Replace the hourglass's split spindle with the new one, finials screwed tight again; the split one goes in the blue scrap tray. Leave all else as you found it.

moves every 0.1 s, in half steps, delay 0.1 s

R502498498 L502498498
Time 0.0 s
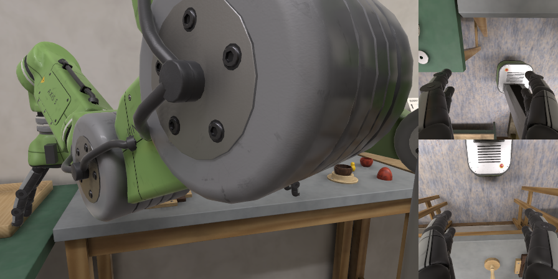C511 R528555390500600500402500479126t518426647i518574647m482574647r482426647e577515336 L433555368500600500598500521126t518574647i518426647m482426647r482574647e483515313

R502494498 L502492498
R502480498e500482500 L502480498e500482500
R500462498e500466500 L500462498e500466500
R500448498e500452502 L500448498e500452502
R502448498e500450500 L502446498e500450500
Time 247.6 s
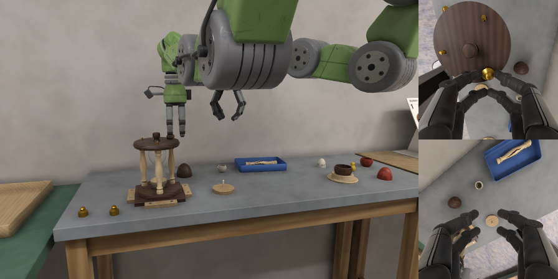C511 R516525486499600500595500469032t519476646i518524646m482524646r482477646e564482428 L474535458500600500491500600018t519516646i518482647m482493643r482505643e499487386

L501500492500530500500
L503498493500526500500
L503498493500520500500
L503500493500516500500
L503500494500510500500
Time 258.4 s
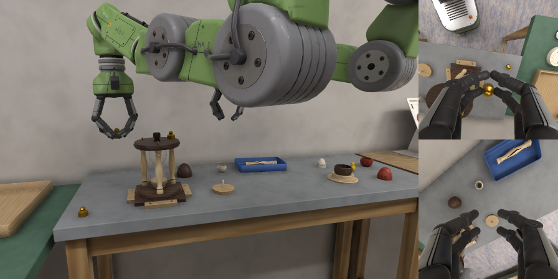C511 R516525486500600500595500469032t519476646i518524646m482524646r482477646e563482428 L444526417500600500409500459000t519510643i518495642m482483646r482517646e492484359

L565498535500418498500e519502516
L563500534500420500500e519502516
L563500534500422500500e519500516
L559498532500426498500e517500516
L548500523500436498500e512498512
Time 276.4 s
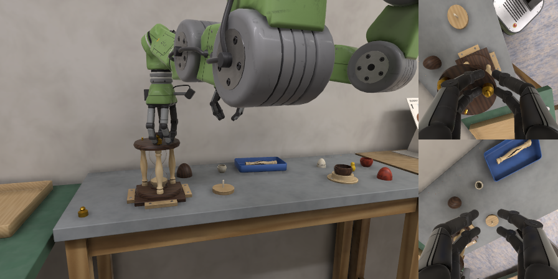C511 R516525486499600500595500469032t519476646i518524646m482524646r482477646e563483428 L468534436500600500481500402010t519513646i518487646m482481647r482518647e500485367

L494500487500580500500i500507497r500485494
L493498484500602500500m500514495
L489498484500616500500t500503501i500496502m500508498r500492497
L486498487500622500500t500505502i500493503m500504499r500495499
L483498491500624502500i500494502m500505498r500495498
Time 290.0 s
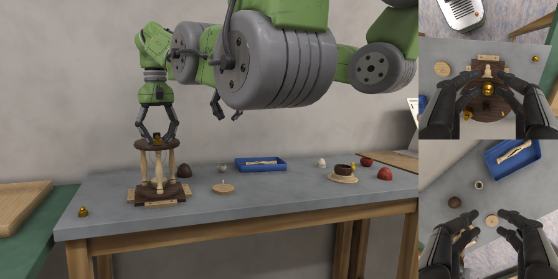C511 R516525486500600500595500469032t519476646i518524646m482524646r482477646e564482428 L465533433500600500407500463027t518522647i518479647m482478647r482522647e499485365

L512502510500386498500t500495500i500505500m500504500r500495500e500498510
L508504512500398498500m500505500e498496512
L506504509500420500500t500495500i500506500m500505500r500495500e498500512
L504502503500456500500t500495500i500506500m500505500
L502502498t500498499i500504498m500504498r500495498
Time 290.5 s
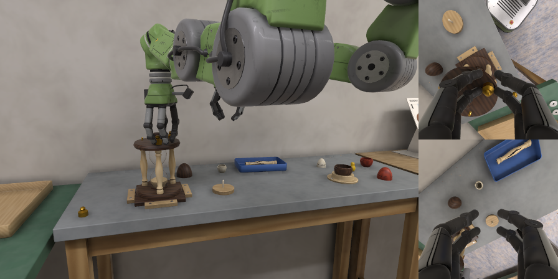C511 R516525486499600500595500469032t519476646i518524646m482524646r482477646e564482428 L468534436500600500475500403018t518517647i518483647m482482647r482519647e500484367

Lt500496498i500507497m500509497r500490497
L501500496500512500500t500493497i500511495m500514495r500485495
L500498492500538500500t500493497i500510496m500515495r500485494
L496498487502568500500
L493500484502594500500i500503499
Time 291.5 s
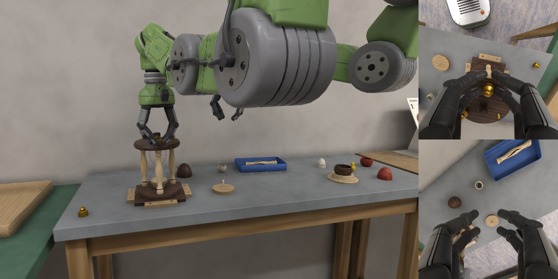C511 R516525486499600500595500469032t519476646i518524646m482524646r482477646e564482428 L465534433501600500404501471007t518513645i518490645m482482647r482517647e499490366

L484498501500620500500
L485498503500614500500t500497499i500505498m500514495e487504514
L489498506500602500500t500501500i500500501m500512496r500488496e490498512
L493498505502580502500t500502501i500497501m500509497r500491497e494498509
L498498502502544500500t500506502i500493502m500505498r500495498
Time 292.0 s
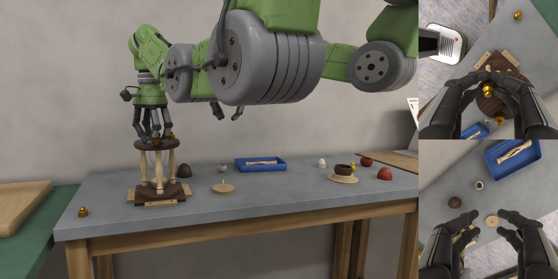C511 R516525486499600500595500469032t519476646i518524646m482524646r482477646e564482428 L461534434501600500425501567000t518509643i518495642m482483646r482517646e496493369

L500498498t500510503i500487503m500499500r500502500
L500496498t500511502i500486503m500496500r500504500
L503494496500488502500m500495500r500504500
L505492493500462502500i500494501r500504500
L510492490500432500500m500498500r500502500
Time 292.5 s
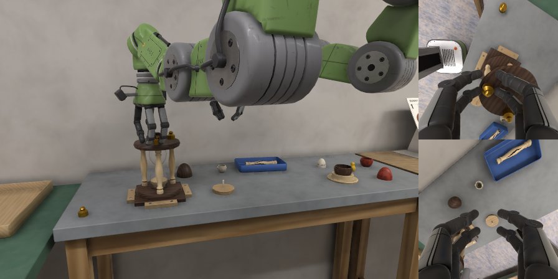C511 R516525486500600500595500469032t519476646i518524646m482524646r482477646e564482428 L460534435500600500438500578024t518521646i518481646m482480646r482520647e496493369

L514494490500406500500
L518498491500388500500
L520500494500380500500
L519498497500378498500
L520498502500376498500e506480499
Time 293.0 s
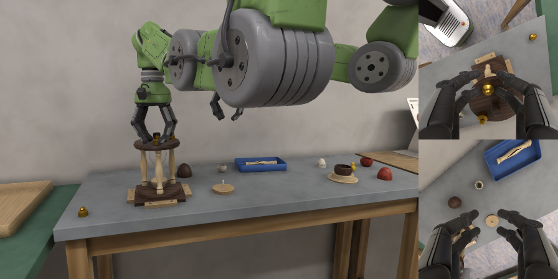C511 R516525486500600499595500469032t519476646i518524646m482524646r482477646e564482428 L464533433500600500400500506027t518522646i518479646m482478646r482522647e499488366

L517498507500376500500e505492505
L515502509500380500500e502500509
L512504510500386500500t500496500i500504500m500504500r500496500e500500510
L510504512500398500500t500491500m500510500r500495500e500496512
L506504509500420500500t500496500i500504500m500505500r500495500e498500512
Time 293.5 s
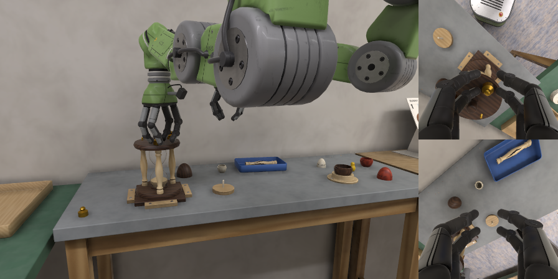C511 R516525486500600500595500469032t519476646i518524646m482524646r482477646e564482428 L467534435500600500447500415026t518521646i518479646m482478646r482522647e500485366

L504502503500458500500t500496500i500504500m500505500r500495500e497504507
L502500498t500497501i500504501m500499500r500500499
L500498498502498500500t500497500i500504500r500501499
L501500496t500499499i500503499m500506498r500495498
Lt500497497i500507496m500511496r500489497
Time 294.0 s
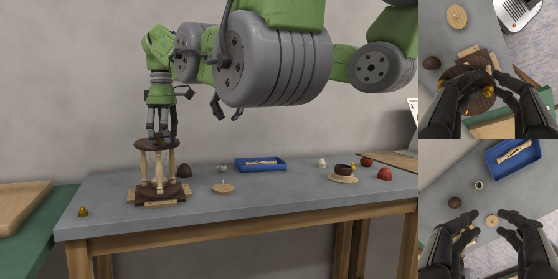C511 R516525486499600499595500469032t519476646i518524646m482524646r482477646e564482428 L468534437500600500481500402012t518513647i518485647m482481647r482519646e500485367

Lt500494497i500511495m500516494r500484495
Lt500494497m500516494r500485495
hold
Lt500498499
L501498496500512500500t500504502i500494503m500507498r500494499
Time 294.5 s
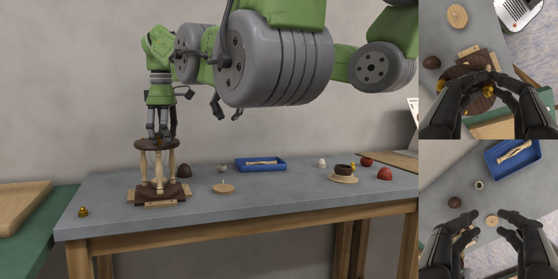C511 R516525486499600500595500469032t519476646i518524646m482524646r482477646e564482428 L468535436500600500481500402000t518508643i518495642m482483647r482517646e500486367

L500498492500538500500t500505502i500493503m500506498r500495499
L498498489500568500500t500503502i500494502m500507498
L495500485500594500500t500498499i500503498m500513495r500488496
L491500484500612500500t500494497i500508496m500516494r500485494
L487498485500620500500
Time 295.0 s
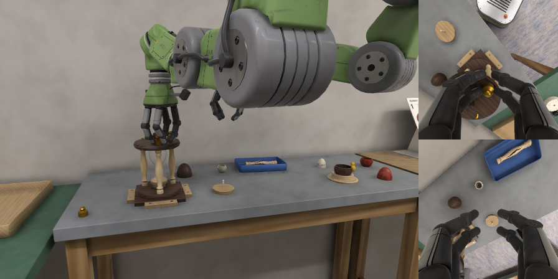C511 R516525486499600500595500469032t519476646i518524646m482524646r482477646e564482428 L467534435500600500442500419006t518511645i518489645m482483647r482518647e500488366

L484498489500624500500t500497499
L483498495500624500500t500500501i500501500m500513495r500488495
L482498497500624502500t500505502i500493503m500506498r500495499
L484498501500620502500e488506512
L485498503500614502500t500501500i500498501m500510497r500491497e490496512
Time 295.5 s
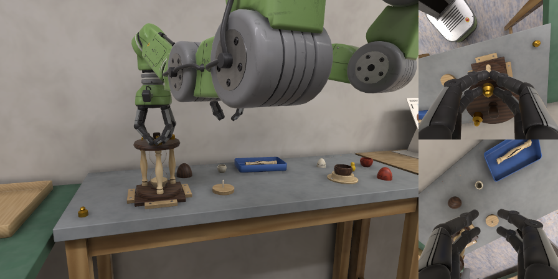C511 R516525486499600500595500469032t519476646i518524646m482524646r482477646e564482428 L463535433500600500401500514000t518509644i518493643m482483647r482517646e498493367

L489500506500602500500t500495498i500506497m500515494r500485494e490496510
Re497500504 L493500505500580500500t500495498i500507497r500486495e491506513
L497498504500542500500t500502500i500499500m500508497r500492497
Lt500510502i500489503m500499499r500500499
L500494498502502500500t500513503i500485504m500495500r500505500
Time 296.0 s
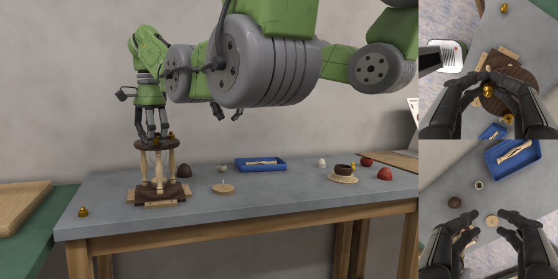C511 R516525486500600499595500469032t519476646i518524646m482524646r482477646e564482428 L460535435500600500439500579000t518509643i518494643m482483646r482517646e496493369

L503492494502490500500i500487503e500490500
Re495508505 L505492493500462500500m500496501r500504501e503482496
L510494490500432500500m500498500
L514498490500406500500m500499500
L518496491500388500500m500501500
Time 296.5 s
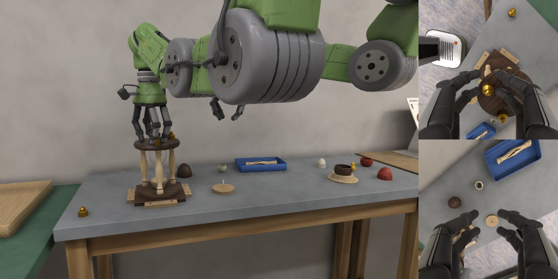C511 R516525486500600499595500469032t519476646i518524646m482524646r482477646e563483428 L461533434500600500422500562027t518521646i518479646m482478647r482522647e496491368

L520498494500380500500r500499500
L519498497500376500500
L518500501500376500500e506484501
L517500505500378500500e503496507
L517502509500380498500e502500509
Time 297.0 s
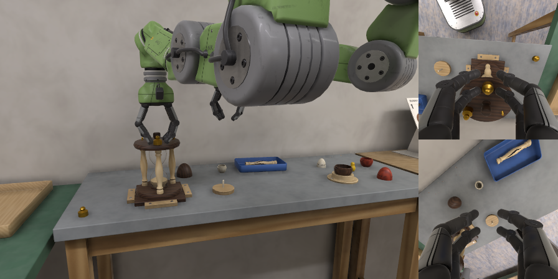C511 R516525486500600500595500469032t519476646i518524646m482524646r482477646e563483428 L465533433500600500407500462027t518521646i518478646m482478647r482522647e500485365

L514502511500386498500t500496500i500504500m500505500r500495500e500496510
L508502510500398500500t500495500i500505500e498494512
L504504509500420500500m500505500r500494500e498502512
L503504505500456500500t500495500i500505500m500501500r500494500
Lt500496500i500505500r500499499
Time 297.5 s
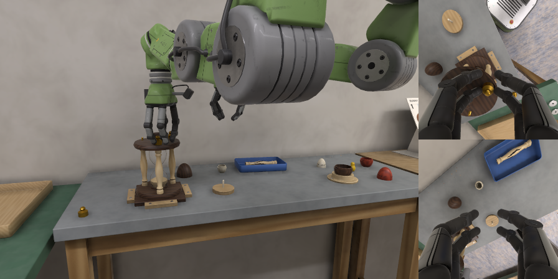C511 R516525486499600500595500469032t519476646i518524646m482524646r482477646e563483428 L468534436500600500475500403019t518517646i518482647m482481647r482518647e500485367

Lt500499500i500502500m500504499r500496499
L501500496502512500500t500498499i500505498m500509497r500491497
L500500492500538500500t500495497i500509496m500514495r500486495
L498500487500568500500t500493497i500511495m500516494r500483494
L495498485500596500500r500484494
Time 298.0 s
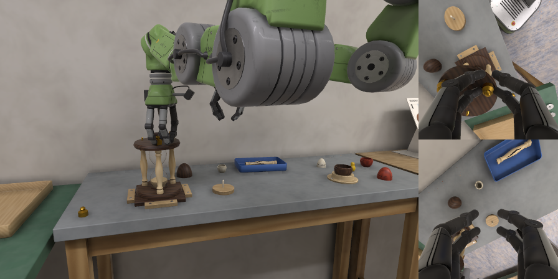C511 R516525486500600500595500469032t519476646i518524646m482524646r482477646e563483428 L468534436500600500471500404008t518512645i518489645m482482647r482517647e500486367

L491498484500612500500t500497499i500504498
L487498485500620500500
L486498489500622500500t500504501i500495502m500508497r500492497
L483500493500624500500t500505502i500493503m500506498r500494498
L482498497500624500500i500494503m500507498r500493498
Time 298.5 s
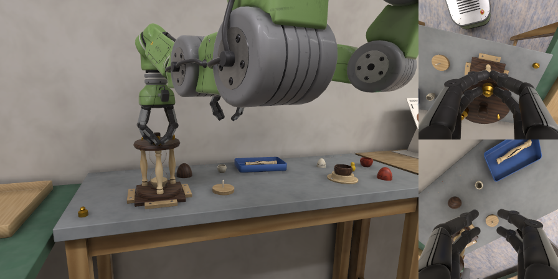C511 R516525486500600500595500469032t519476646i518524646m482524646r482477646e563483428 L465534433500600500405500470000t518509644i518494643m482482647r482517647e499491366

L484498501500622502500t500498499i500502499m500512496r500487495e487508514
L485498503500614502500t500494497i500508496m500516494r500484493e490500512
L489498506500602500500r500484494e490496510
L493498505500580500500t500498499i500504498m500514494r500486494
L498498502502542500500t500504502i500496502m500508497r500492497
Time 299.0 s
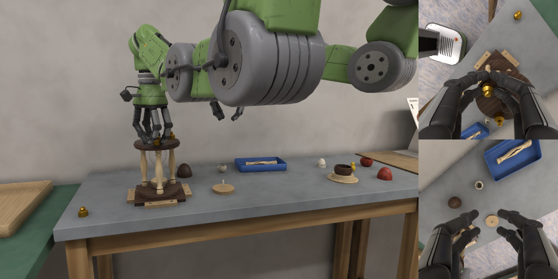C511 R516525486499600500595500469032t519476646i518524646m482524646r482477646e563483428 L461535434500600500426500567000t518508643i518494642m482483647r482517646e496493368

L500498498502514500500t500510503i500488504m500500499r500501499
L501496496t500513503i500484504m500496500r500505500
L503492496500490500500m500496500r500505500
L505492495500462500500m500496500r500504500
L510494492500432500500m500498500r500502500
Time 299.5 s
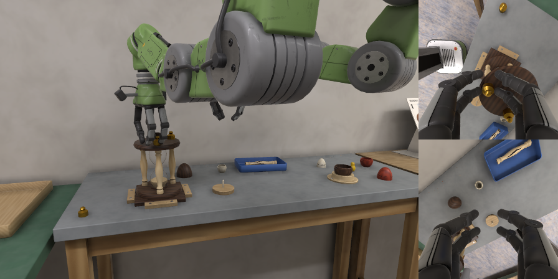C511 R516525486500600500595500469032t519476646i518524646m482524646r482477646e563483428 L460534434500600500438500578023t518520646i518481646m482480646r482520646e496493369

L514496488500404500500
L518496491500388500500
L520498494500380500500r500499500
L519498497500378500500
L520500502500376500500
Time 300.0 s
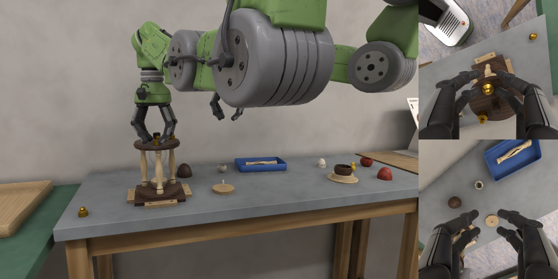C511 R516525486500600499595500469032t519476646i518524646m482524646r482477646e563483428 L463533433500600501400500506027t518522647i518479646m482478646r482522646e498488365

L517498507500378500500e505488507
L517500509500380498500e502496511
L512502510500386498500t500496500i500504500m500504500r500496500e500500512
L508504510500398500500t500495500r500495500e498496512
L507506507500420500500t500495500i500504500m500505500e498500512
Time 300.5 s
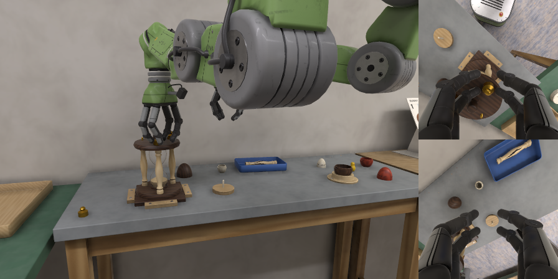C511 R516525486499600500595500469032t519476646i518524646m482524646r482477646e563483428 L468533435500600500447500415026t518521647i518479646m482478646r482521646e500485366

Re497498504 L504502503500456500500t500495500i500504500m500505500r500495500e497506507
Lt500495500i500504500m500500501r500501500
L500500498i500504500m500499500r500501500
Lt500499500i500502500m500504499r500496499
Lt500497498i500506498m500510497r500490497
